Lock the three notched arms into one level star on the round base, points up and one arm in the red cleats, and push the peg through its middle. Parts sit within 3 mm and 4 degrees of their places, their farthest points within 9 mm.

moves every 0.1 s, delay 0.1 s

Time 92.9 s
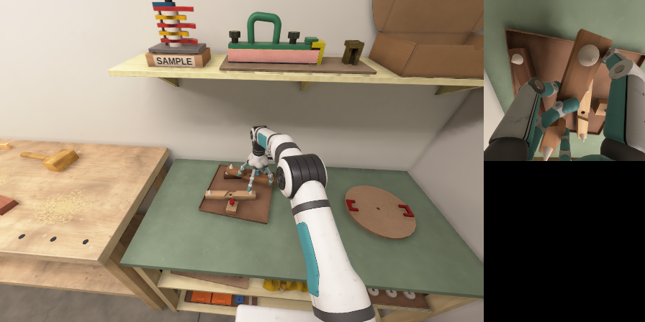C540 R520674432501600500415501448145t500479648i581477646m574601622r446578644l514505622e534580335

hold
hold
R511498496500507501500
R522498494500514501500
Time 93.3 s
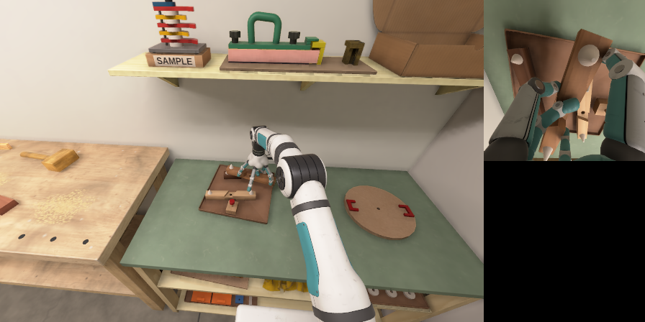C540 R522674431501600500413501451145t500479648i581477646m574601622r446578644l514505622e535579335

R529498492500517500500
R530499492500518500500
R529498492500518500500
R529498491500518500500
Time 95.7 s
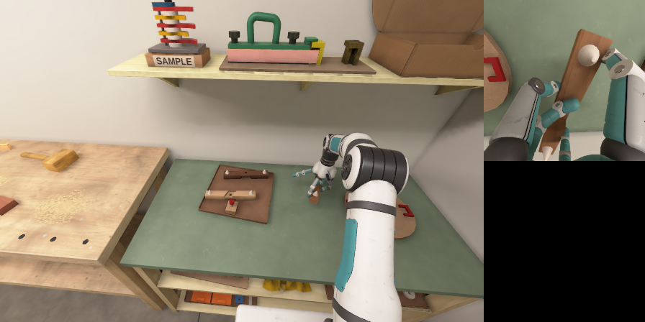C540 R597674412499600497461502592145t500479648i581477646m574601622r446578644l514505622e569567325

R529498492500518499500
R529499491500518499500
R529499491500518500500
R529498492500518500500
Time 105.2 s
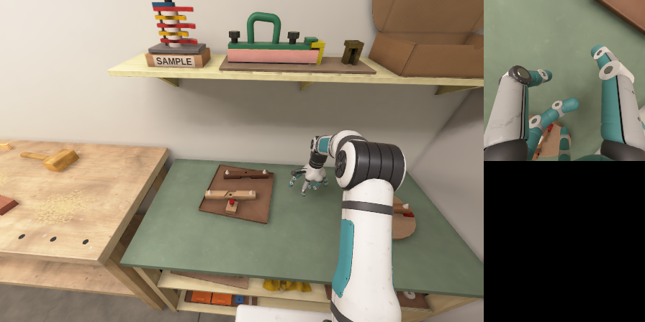C540 R574674409500600497566502575158t500455647i577469649m574601622r445575646l513504623e557561323

R446499504501499501500
R446499505
R446499505500499501500
R445500504500498501500
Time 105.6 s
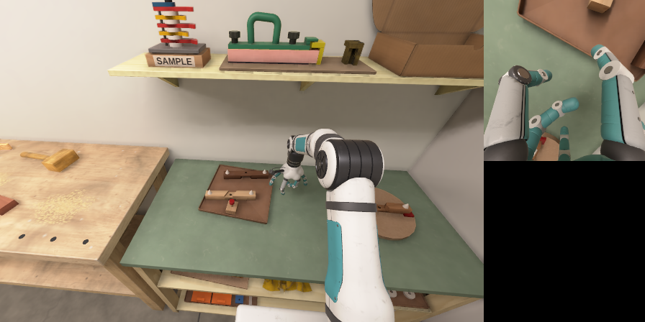C540 R550674412500600498565502576158t500455647i577469649m574601622r445575646l513504623e547561324

R446499504501498500500
R446499504
R446499504501499501500
R446500504
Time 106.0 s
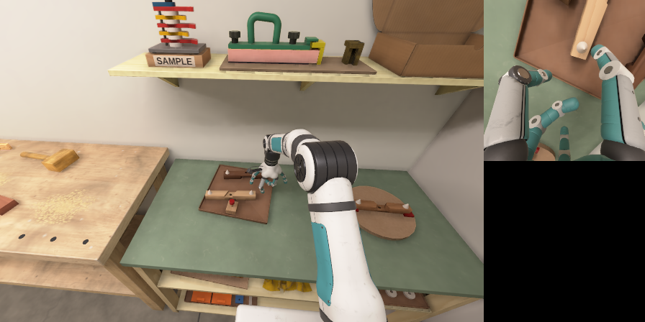C540 R526674414500600499563501577158t500455647i577469649m574601622r445575646l513504623e536564326

R446499505
R446499505501499500500
R446499504501498500500
R447499504
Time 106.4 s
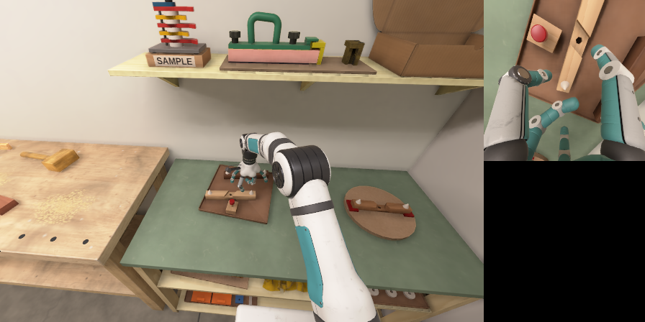C540 R502674417500600499562500578158t500455647i577469649m574601622r445575646l513504623e526570328

R451500504500499501500
R456501503501499501500
R467506502
R478511501
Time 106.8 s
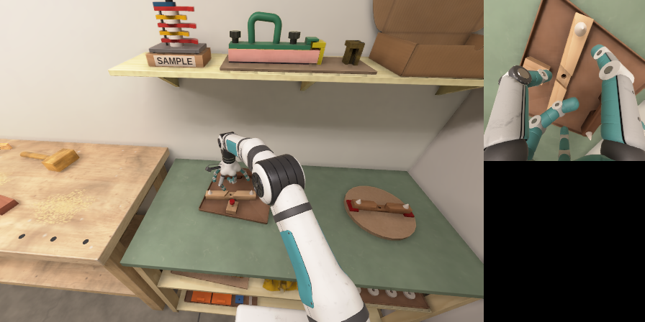C540 R481675420500600500561500579158t500455647i577469649m574601622r445575646l513504623e517579330

R489514500
R496512500
R500506499
hold
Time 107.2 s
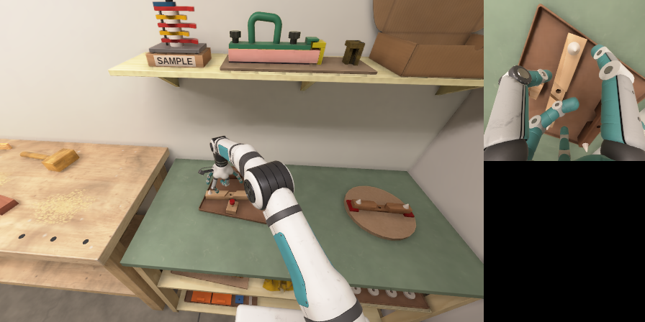C540 R477681420500600500561500579158t500455647i577469649m574601622r445575646l513504623e515583331

R501499498
hold
R501499499
hold
R502499499
R503499499
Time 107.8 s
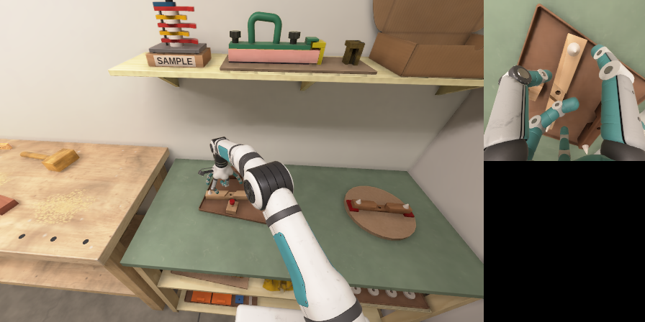C540 R477681420499600500561500579158t500455647i577469649m574601622r445575646l513504623e515583331

hold
hold
hold
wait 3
R502509498500499500500
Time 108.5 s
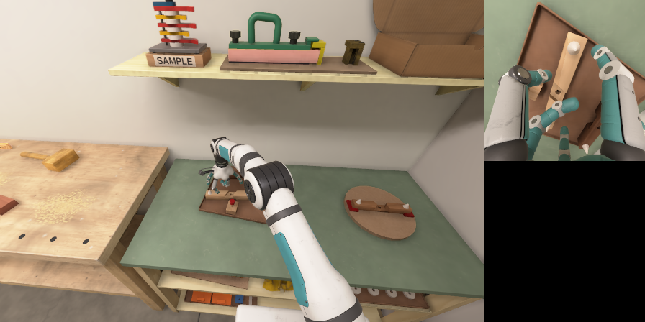C540 R477681420499600500561500579158t500455647i577469649m574601622r445575646l513504623e515583331

R503519497
R503523497
R502521498500500501500
R502518498
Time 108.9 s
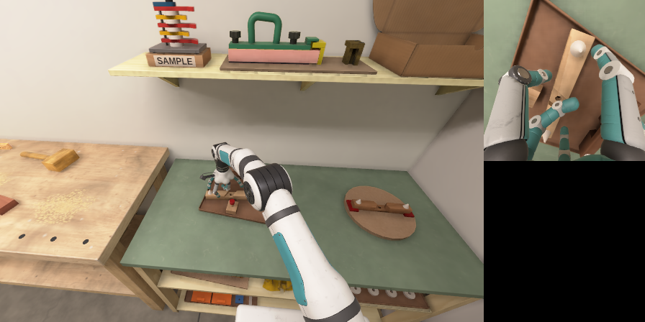C540 R478690420499600500560501580158t500455647i577469649m574601622r445575646l513504623e515587333

R502514498
R501510498
R501508498
R501504498
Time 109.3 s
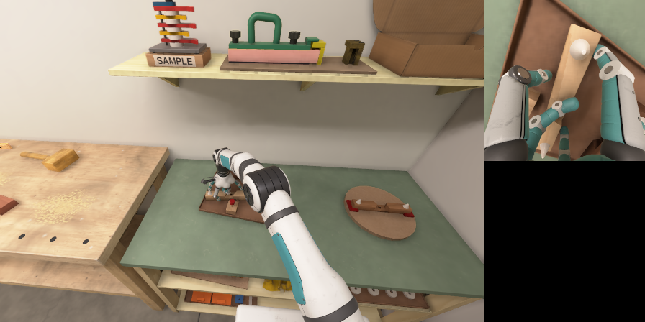C540 R478696419499600500560501580158t500455647i577469649m574601622r445575646l513504623e515590334

hold
hold
Rt500509500
Rt500503503
Rt500504503
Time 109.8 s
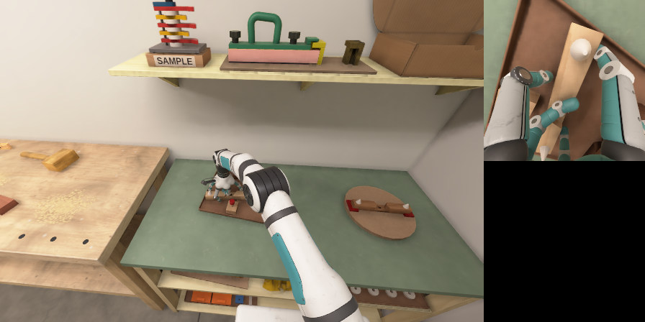C540 R478696419499600500560501580156t500460648i577469649m574601622r445575646l513504622e514590334

Rt500505502
R501499499t500508500
Rt500510499
Rt500510499i499499500
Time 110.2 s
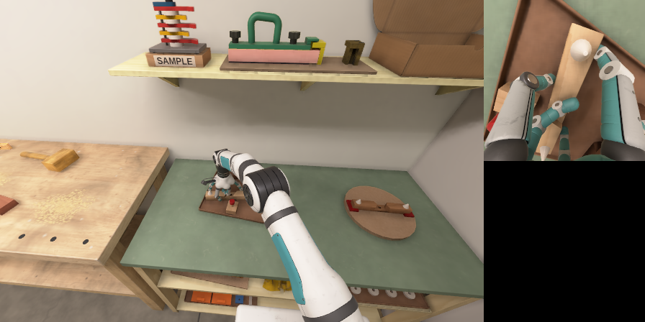C540 R478696419499600500560501580152t500466650i578469649m574601622r445575646l513504622e514590334

Rt500510498
Rt500511498i498497501r500499500
Rt500513497r499498500
Rt500514495r498497500
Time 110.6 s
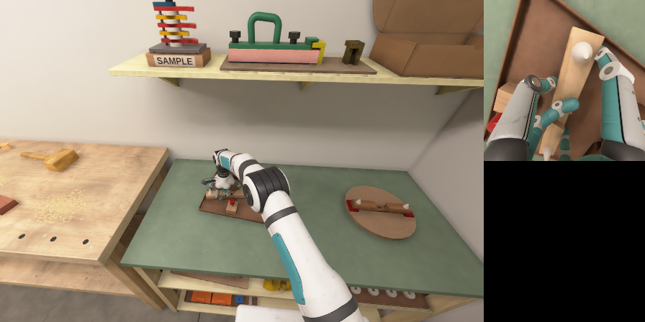C540 R478696419499600500560501580150t500471650i578470649m574601622r446577645l513504622e514590334

Rt500517492i497496500r497495500
R501498499t500517492r497492501
R501494499
R501490499
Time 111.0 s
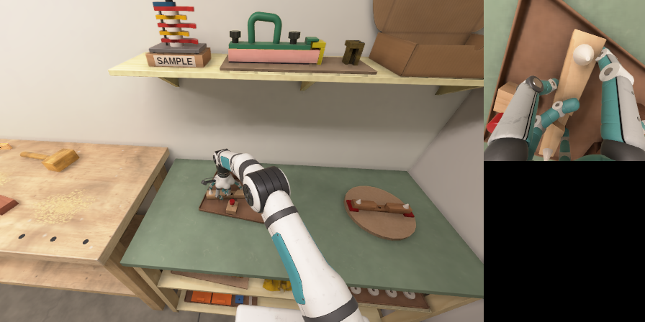C540 R478696419498600500560501580148t500474649i579473649m574601622r445577644l513505622e515589334

R501486499
R501482498
R501477499
R501473499
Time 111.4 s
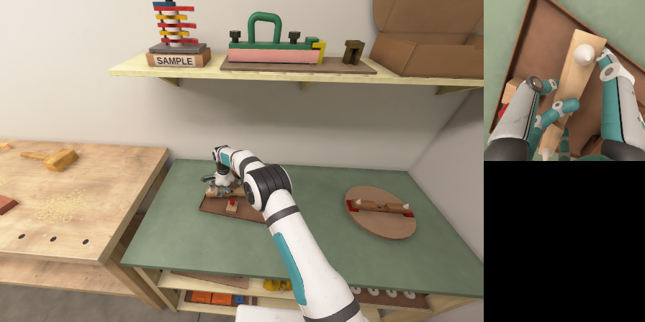C540 R478689419499600500560501580148t500474649i580473649m574601622r445577644l514505622e515585332

R502467499
R504462498500499499500
R514466497500498499500
R522476496500497500500
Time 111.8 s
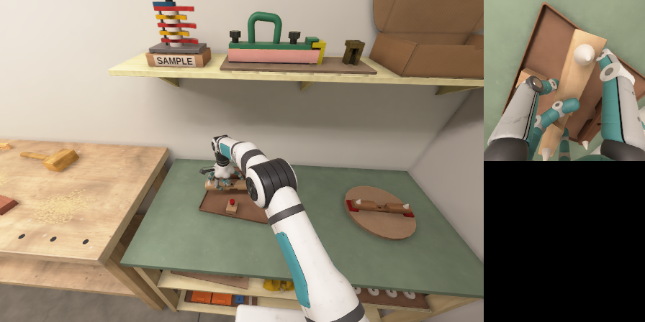C540 R480675419499600500559500581148t500474649i580473649m574601622r445577644l514505622e517578329

R517487496
R506495497
hold
hold
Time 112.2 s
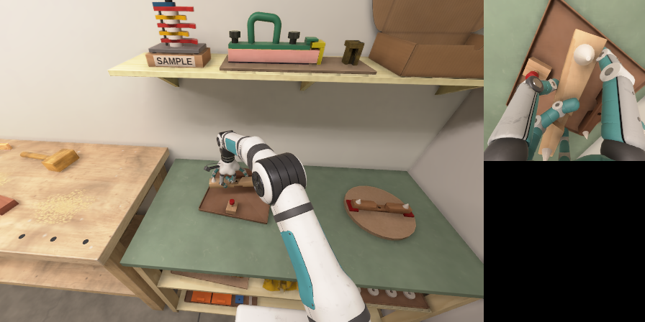C540 R484672418499600500558501582148t500474649i580473649m574601622r445577644l514505622e519574328

R519498497500498499500
R539497494500495499500
R550497492500494500500
R552498491499493500500
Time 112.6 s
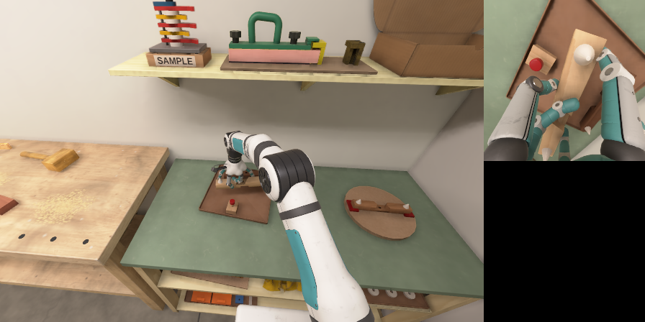C540 R497672416499600500553500585148t500474649i580473649m574601622r445577644l514505622e525568326

R553499491499493500500
R554498491500493500500
R554498491500493499500
R554498491500492499500
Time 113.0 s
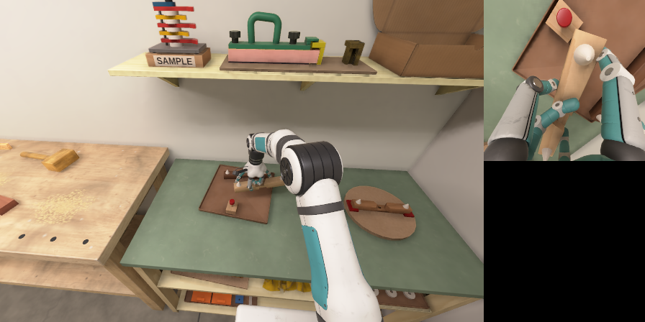C540 R520672413499600499543501590148t500474649i580473649m574601622r445577644l514505622e536562324

R553498491499492499500
R553498491499493499500
R554498491500493499500
R554498491500493500500
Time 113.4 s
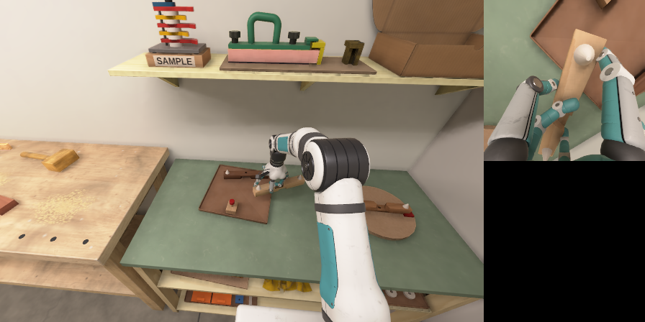C540 R543672409500600498532501595148t500474649i580473649m574601622r445577644l514505622e545558321

R553498491500493500500
R553498492500493499500
R554498491499493499500
R554499491499493499500
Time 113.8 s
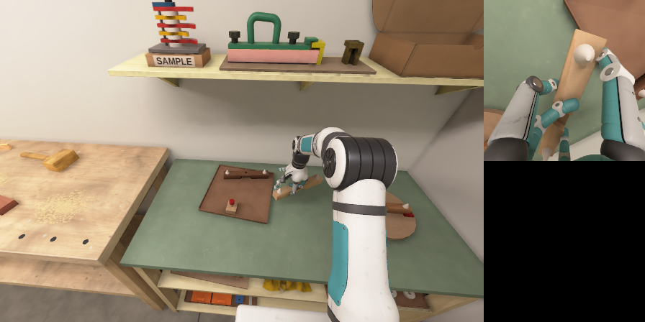C540 R566671405500600498522502598148t500474649i580473649m574601622r445577644l514505622e555557319

R553499491500493499500
R553499491500493499500
R553498491500493500500
R553498491500493500500
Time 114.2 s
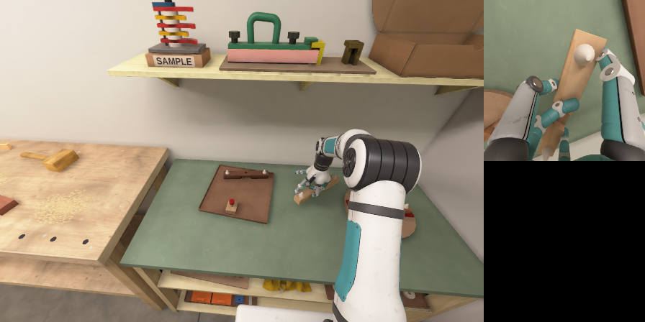C540 R589672401500600497511503599148t500474649i580473649m574601622r445577644l514505622e564557318

R554498491500493499500
R553499491499493499500
R553499492499493499500
R553499492500493499500
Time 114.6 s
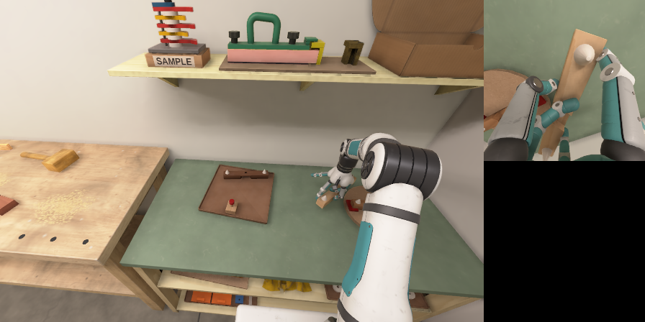C540 R612671398501600496500504600148t500474649i580473649m574601622r445577644l514505622e574561318

R553499491500493500500
R552498491500493500500
R552498491500493499500
R552498491500493499500
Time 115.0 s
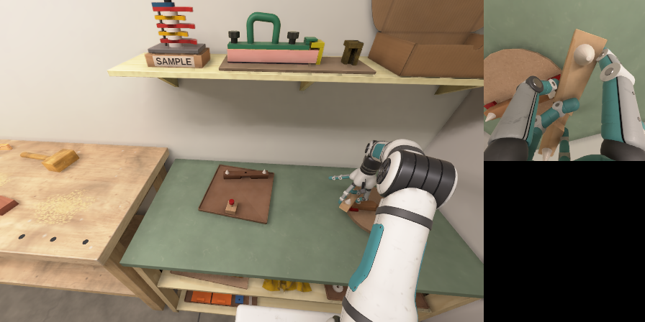C540 R635671394501600496489504599148t500474649i580473649m574601622r445577644l514505622e584567318

R552499492500493499500
R549499492500493499500
R542501493500494499500
R534502494500496499500
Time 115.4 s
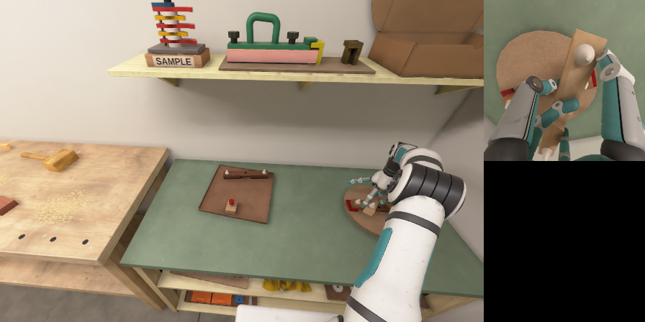C540 R656672391501600496479505598148t500474649i580473649m574601622r445577644l514505622e594577318

R524505495500497500500
R517506496500498500500
R510508498500499499500
R505508498500499499500
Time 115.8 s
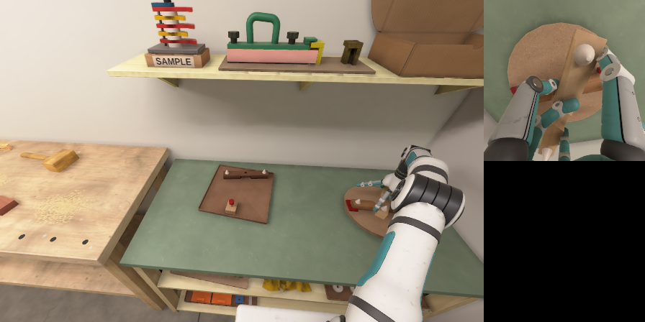C540 R665675389501600495476505597148t500474649i580473649m574601622r445577644l514505622e599584318

hold
hold
hold
hold
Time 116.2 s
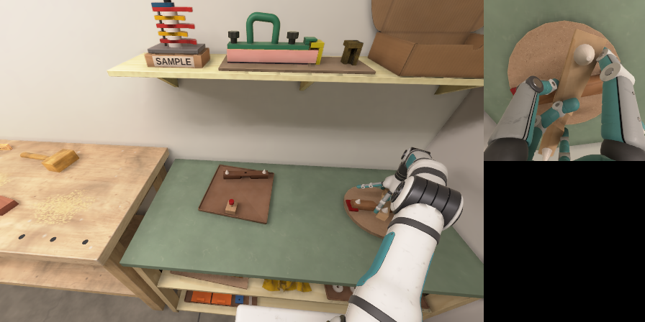C540 R665677389502600495475505597148t500474649i580473649m574601622r445577644l514505622e600585318

hold
R497499500
hold
R498498499
hold
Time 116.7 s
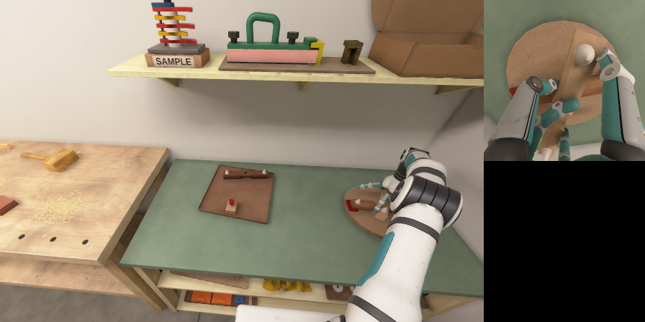C540 R665677389502600495475505597148t500474649i580473649m574601622r445577644l514505622e599585318

hold
R499498499
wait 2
R497506498500500499500
R495513496500499498500
R494515496
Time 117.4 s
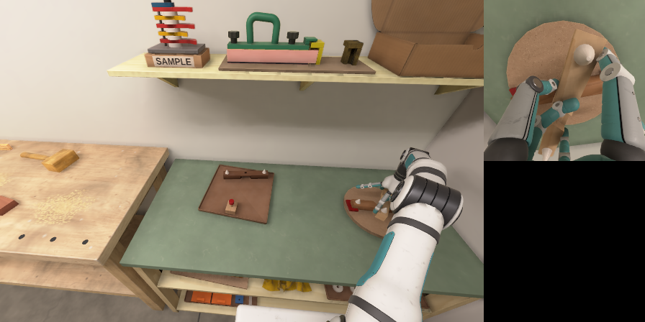C540 R664679389502600495475506597148t500474649i580473649m574601622r445577644l514505622e599584319

R495511496500499498500
R496509497
R498506498
R501505497
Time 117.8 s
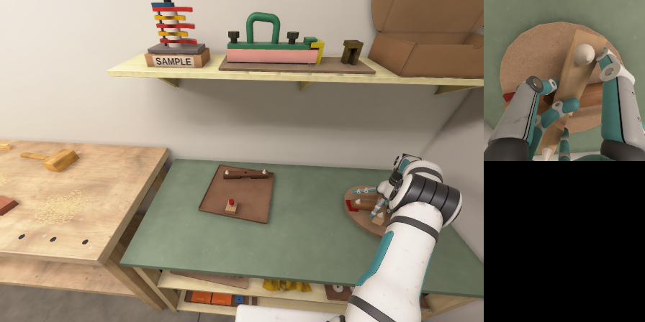C540 R663684388504600494474507596148t500474649i580473649m574601622r445577644l514505622e598584319

R504503496
R503504496
R500505497502500499500
R498507498505500499500t500512496r501498502
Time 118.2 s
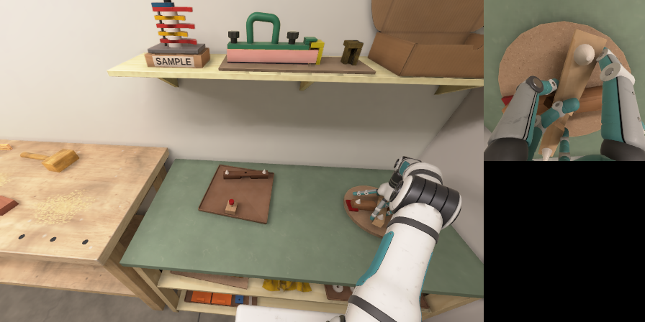C540 R664687387505600495474506596148t500474649i580473649m574601622r445577644l514505622e599585319

R498506499507500499500l500499502
R498505499505501499500t500513495r501497502l499499503
R498503500t500516493i496494500r500495502
R500501503t500517492i497495501r500495502
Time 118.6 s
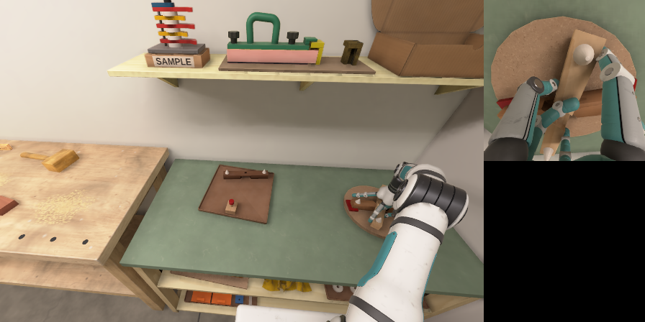C540 R663690387506600502475500597148t500475649i580472649m574601622r446579644l514505622e599582317

R502500505t500518491r500496502
R502499504499499501500
R501500502497499503500
R500501501496500503500
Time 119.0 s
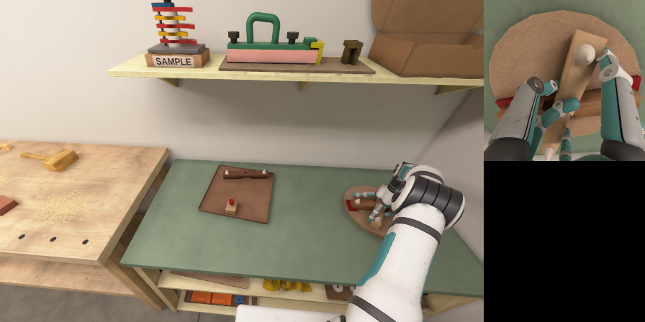C540 R665691389505600500474501597147t500476648i581473649m574601622r447580644l514504622e600587319

R498502499496500503500t500510497r500496502l499500500
R498502498497500502500t500512496l498500500
R498504498t500513495l497500501
R498506499499500501500t500516492l498500501
